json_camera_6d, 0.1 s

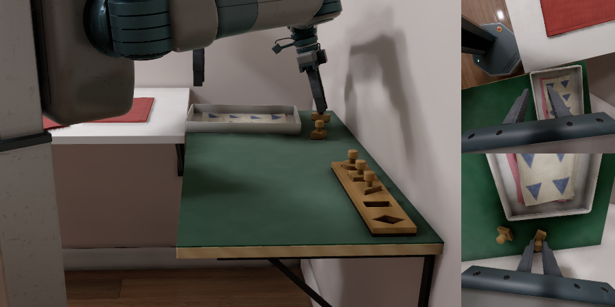R 263 -135 1597, 27 93 24, 29 -31 90, 20. L -88 -206 1538, -1 94 33, 4 -33 94, 48. Base. Camera 466, 1 -94 -33
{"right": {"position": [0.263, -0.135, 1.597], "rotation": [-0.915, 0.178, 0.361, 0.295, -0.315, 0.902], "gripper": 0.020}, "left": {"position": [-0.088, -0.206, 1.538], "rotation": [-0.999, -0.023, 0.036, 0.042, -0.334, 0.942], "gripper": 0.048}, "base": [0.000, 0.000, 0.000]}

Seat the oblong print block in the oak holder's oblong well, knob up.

{"right": {"position": [0.264, -0.167, 1.552], "rotation": [-0.923, 0.186, 0.338, 0.270, -0.316, 0.910], "gripper": 0.000}, "left": {"position": [-0.088, -0.206, 1.538], "rotation": [-0.999, -0.023, 0.036, 0.042, -0.334, 0.942], "gripper": 0.048}, "base": [0.000, 0.000, 0.000]}
